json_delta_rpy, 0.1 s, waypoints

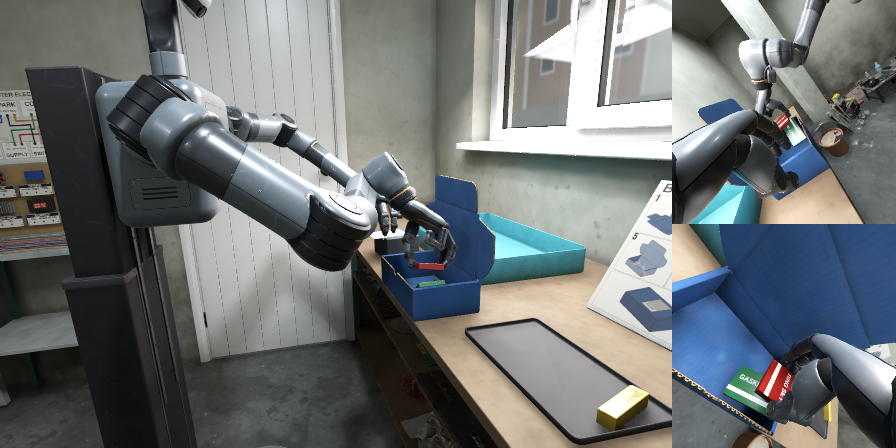R 547 -49 910, -13 -36 -92, 99 -3 -13, 50, tips 17 15 124, 27 82 125, 6 81 124, -13 42 57. L 520 197 926, 0 -42 -91, -5 91 -42, 33, tips 16 -22 124, 26 -72 125, 6 -72 125, -13 -40 67. Base. Camera 274 -785 1192, 10 97 -23, 99 -12 -6

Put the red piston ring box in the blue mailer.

{"right": {"position": {"x": -2.1, "y": -17.9, "z": -20.0}, "rotation": {"roll": -3.8, "pitch": 1.3, "yaw": -0.5}, "grip": 0.37, "thumb": {"thumb_x": 1.0, "thumb_y": 16.4, "thumb_z": -2.6}, "index": {"index_x": -0.8, "index_y": -7.9, "index_z": -0.6}, "middle": {"middle_x": 0.0, "middle_y": -8.9, "middle_z": -1.4}, "ring": {"ring_x": 0.2, "ring_y": -0.8, "ring_z": 0.4}}, "left": {"position": {"x": 0.1, "y": 0.7, "z": 0.4}, "rotation": {"roll": 0.6, "pitch": -0.1, "yaw": -0.1}, "thumb": {"thumb_x": 0.1, "thumb_y": -0.4, "thumb_z": 0.1}, "index": {"index_x": -0.2, "index_y": 0.0, "index_z": 0.0}, "ring": {"ring_x": -0.3, "ring_y": -0.5, "ring_z": -1.2}}}
